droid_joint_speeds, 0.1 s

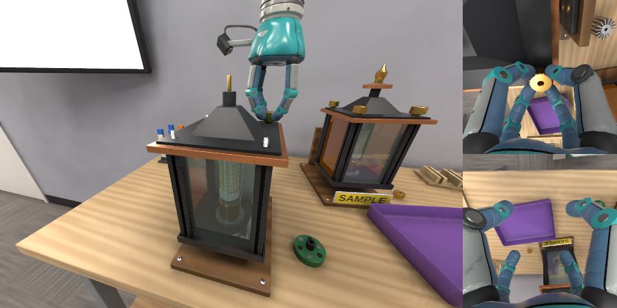R joints 71 97 -40 139 118 -97 23, 274 -327 1096, 1 -1 -100, 76 65 0, 78, tips 0 -46 123, 45 0 123, 0 46 123, -46 0 123. L joints 101 24 -78 79 -78 89 110, 458 -2 1029, 0 1 -100, 81 58 0, 20, tips 0 18 123, 16 0 123, 0 -15 123, -17 0 123. Torso joints 447. Base. Head 10 24. Camera 168 16 1074, 90 16 -41, 18 -98 0

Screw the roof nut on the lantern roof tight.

[0.00, -0.01, 0.00, -0.01, -0.01, -0.01, 0.00, 0.38, 0.000, 0.000, 0.000, 0.000, 0.000, 0.000, 0.000, 0.000, 0.000, 0.000, 0.000, 0.000, -0.06, -0.02, 0.09, -0.02, -0.08, 0.08, -1.95, 0.97, 0.000, -0.030, -0.027, -0.037, 0.000, -0.042, 0.000, 0.038, -0.045, 0.038, 0.000, -0.042, 0.000, 0.000, 0.000, 0.00, 0.00, 0.00]
